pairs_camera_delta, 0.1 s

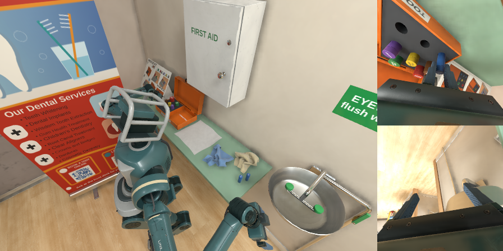R 292 396 663, 60 60 52, 7 -69 72, 110. L -241 -203 1464, 24 31 92, -91 -25 32, 19. Base. Camera 935, -4 -73 -69

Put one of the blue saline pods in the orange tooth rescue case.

L: position x=+0 y=+3 z=+3 grip=-5 | base forward=+0 left=+0 turn_left=+0.0
